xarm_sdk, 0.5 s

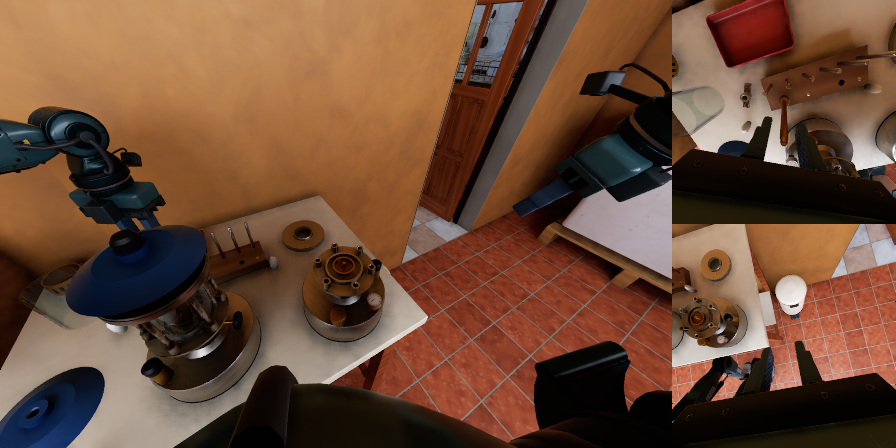R 318 -379 291, 42 12 -90, 26 -97 -1, 31. L 513 267 176, 0 0 -100, -26 -97 0, 34. Base. Camera 112 -20 488, 75 -18 -64, -23 -97 0
right.set_servo_cartesian([317.5, -378.5, 290.8, -179.4, -25.6, 14.6])
right.set_gripper_position(237)
left.set_servo_cartesian([512.5, 267.4, 175.6, -179.8, 0.1, -15.1])
left.set_gripper_position(260)
base.move(0.0, 0.0, 0.0)

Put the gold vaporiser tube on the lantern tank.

right.set_servo_cartesian([317.5, -378.4, 290.9, -179.4, -25.6, 14.6])
left.set_servo_cartesian([512.4, 267.6, 163.0, -179.8, 0.1, -15.3])
base.move(0.0, 0.1, 0.0)
